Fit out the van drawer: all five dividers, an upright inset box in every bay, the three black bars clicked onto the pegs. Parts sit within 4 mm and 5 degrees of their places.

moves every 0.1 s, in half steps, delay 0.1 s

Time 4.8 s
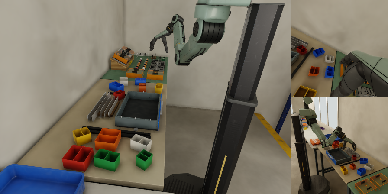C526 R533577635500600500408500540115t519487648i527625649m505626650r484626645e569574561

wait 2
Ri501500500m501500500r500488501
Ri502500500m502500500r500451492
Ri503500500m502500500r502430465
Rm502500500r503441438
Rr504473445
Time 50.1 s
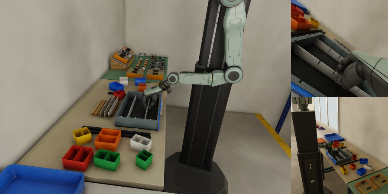C526 R513651529488599502402488513001t519546648i531566650m509566650r486552567e632581509

Rt500493501i500506500r500498505
Rt500495501r500499506
Rr500499506
R500488500m499500500r500499506
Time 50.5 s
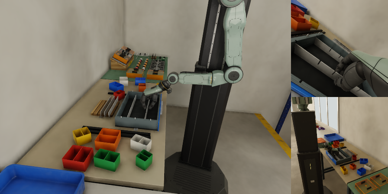C526 R513651529488599502402488513013t519540649i531572650m509572650r486551572e632581509

R500466500r500499505
R494442500r500498505
R483426500499500498500
R453436504500498494500
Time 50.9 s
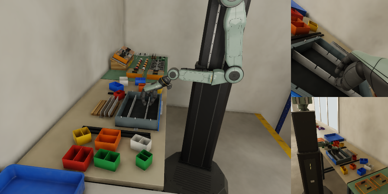C526 R512642529488599501402487513013t519540649i531572650m508572650r487549579e633580509

R414466508499498492500
R387490511499498492500
R379500512499498492500
R381500511499500492500
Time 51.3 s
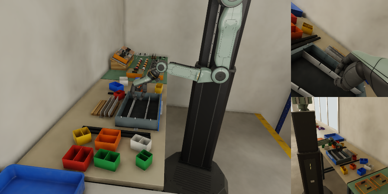C526 R492636531493600501401493512013t519540649i531572650m508572650r487548580e615583513

R384498510500500494500
R385496512499500496500
R385498512499500498500
R387500511499498498500
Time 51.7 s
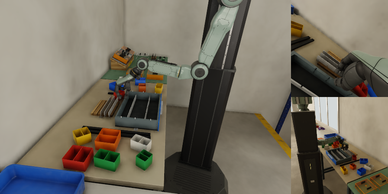C526 R467636533499600500401499511013t519540649i531572650m508572650r487548580e586581519

R393504511
R407506508500500500500
R432508505
R457508505
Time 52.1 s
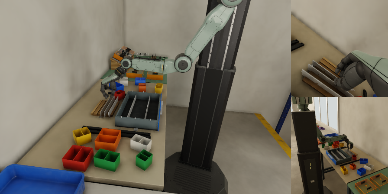C526 R445637535501600499401501511013t519540649i531572650m508572650r487548580e562572523

R477506502
R490504501
R496502501
hold
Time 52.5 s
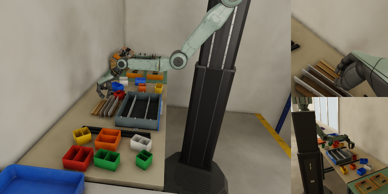C526 R440638536500600500401500511013t519540649i531572650m508572650r487548580e554568524

hold
R507530502
R510556503
R509558501
R503542501
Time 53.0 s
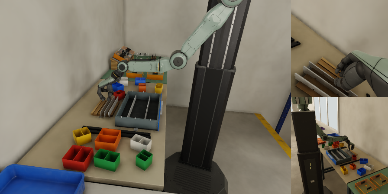C526 R441644536500600500401500511013t519540649i531572650m508572650r487548580e554567524

R500530500
R500520500
R502512499
Rt500497500
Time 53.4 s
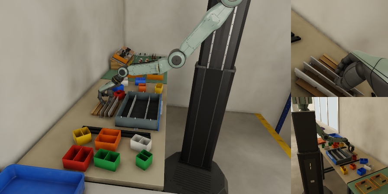C526 R441651536500600500401500511011t519542648i531572650m508572650r487548580e552566524

hold
R504502499
Rt500498501i500497500m500499500
Rt500501501i500494500m500495500
Rt500502501i500494500
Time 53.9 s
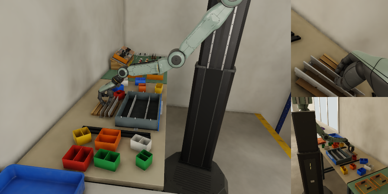C526 R441652536500600500401500511009t519543648i531571650m508571650r487548580e552566524

Rt500503500i500493499m500495500
Rt500503500i499494499m500495500
Rt500504500i499499499m500495500
Rt500499500i499498499m500500499
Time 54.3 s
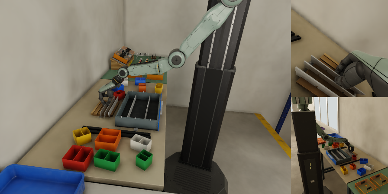C526 R441652536500600500401500511000t519546649i531565650m508565650r487548580e552566524

R502496499t501505498i499496498m500498498r500500499
R502494499t501511496i499492498m500495497r500500496
R500488500t502515495i498490497m499492497
R500478500r500500496
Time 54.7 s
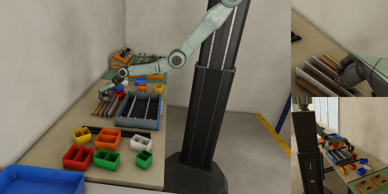C526 R441651536500600500401500511000t520547648i531564650m508565649r487548577e552566524

R502464499t501515495r500500497
R500450500m500494497r500500497
R500438500502500499500r500501497
R500430500r500501497
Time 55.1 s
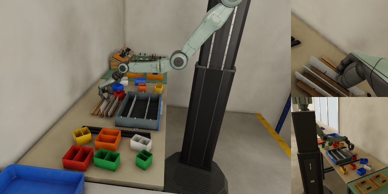C526 R441642536500600500401500511000t519548648i531564650m508564650r487548573e555568524

R500436500500500500500
R500450500r500501497
R500474500
hold
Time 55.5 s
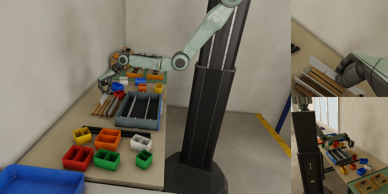C526 R441630536500600500401499511000t519548648i531564650m508564650r487550570e557569523

Rr500501498
hold
R502498499
R513498495500490500500
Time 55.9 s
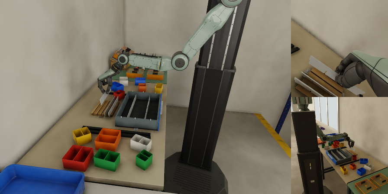C526 R441630536500600500401500511000t519548648i531564650m508564650r486551567e557569523

R528500488500480500500
R542500481501468502500
R553498475499460503500
R560500472499454503500
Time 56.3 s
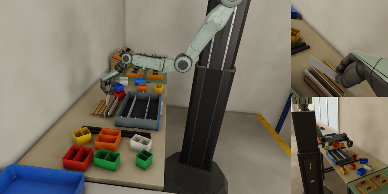C526 R448630533499600501400499492000t519548648i531564650m508564650r486551567e562572523

R564500471499450503500
R565500468498448501500
R568500469498448501500
R566500470498448501500
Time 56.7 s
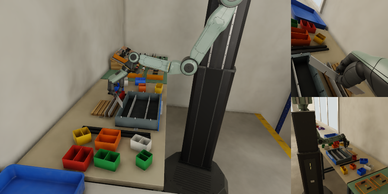C526 R462630526497600500410497456000t519548648i531564650m508564650r486551567e572576523

R566502470497448499500
R565500468497448499500
R567500467497448499500
R566500470496448499500
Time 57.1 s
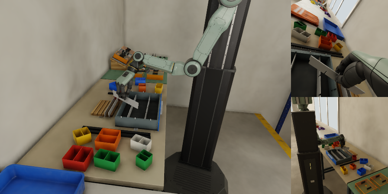C526 R477630519496600498434496425000t519548648i531564650m508564650r486551567e577578523

R566502470496448499500
R566504470497448499500
R564506471497448499500
R553510475497458497500
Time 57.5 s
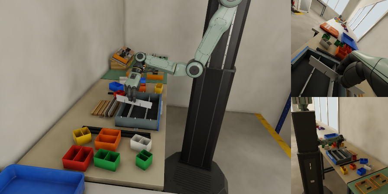C526 R491630512496600494468494406000t519548648i531564650m508564650r486551567e580579523

R538512482499470496500
R523510487499480498500
R512506493499490498500
R508502497499496498500
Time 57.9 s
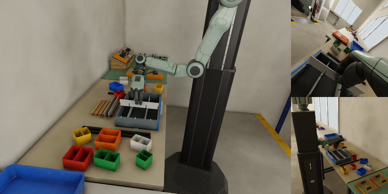C526 R498633508498600493488493401000t519548648i531564650m508564650r486551567e581580522

hold
hold
hold
R499514503503504490500
R498526505507506485500
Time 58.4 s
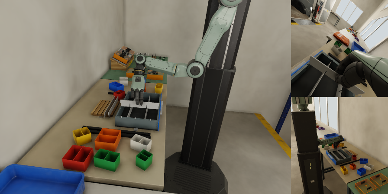C526 R499633508499600493489493401000t519548648i531564650m508564650r486551567e581580522

R492518503510504488500
R491508499513500495500
R499510496510500505500
R505514496508500512500
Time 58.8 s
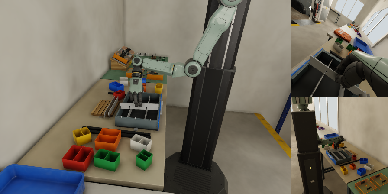C526 R498637509507600500486501401000t519548648i531564650m508564650r486551567e577578522

R504514499
R503512501501500504500
R501510502
R502506499
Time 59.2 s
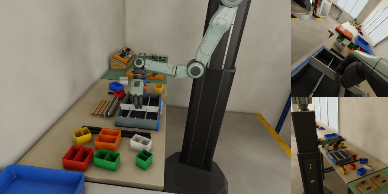C526 R498640509502600504486504401000t519548648i531564650m508564650r486551567e580579520

R502504499
R504504499
R502508499
R500512500
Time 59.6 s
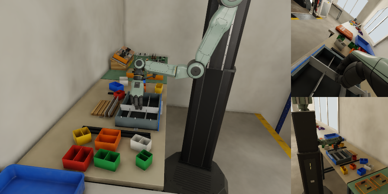C526 R499641509502600504486504401000t519548648i531564650m508564650r486551567e581580520

R499510498t501514495i498493497m499493496r500501500
R499504496
R501504496
R500506494
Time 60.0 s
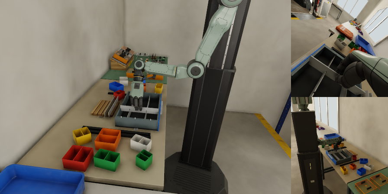C526 R499643509502600504486504401000t519548648i531564650m508564649r486552567e581580520

R500506494
R499502496
R499502498
R500502500
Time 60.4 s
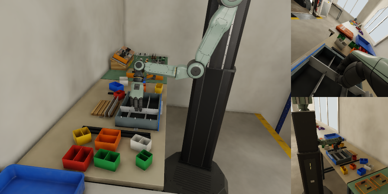C526 R498644508502600504486504401000t519548648i530564650m508564649r486552567e581580520

hold
hold
R501504504489500500500
R501510508482500498500
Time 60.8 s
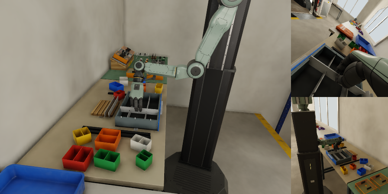C526 R498644508502600504486504401000t519548648i530564650m508564649r486552567e581580520

R498510507487500498500
R497506503
R499504498
R501504497499500504500
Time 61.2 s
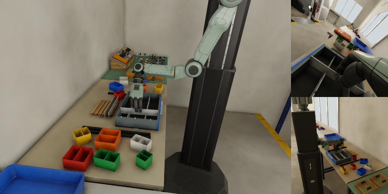C526 R498646509503600495486495401000t519548648i530564650m508565649r486552567e578579522

R503504501498500505500
R501506504494500502500
R501512502494500502500
R500516500498500501500
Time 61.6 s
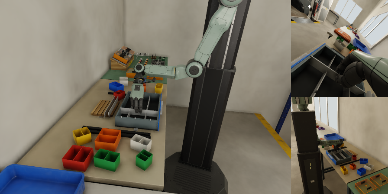C526 R499647509501600493486493401000t519548648i530564650m508565649r486552567e579579522

R502520499
R500518500
hold
R500502500
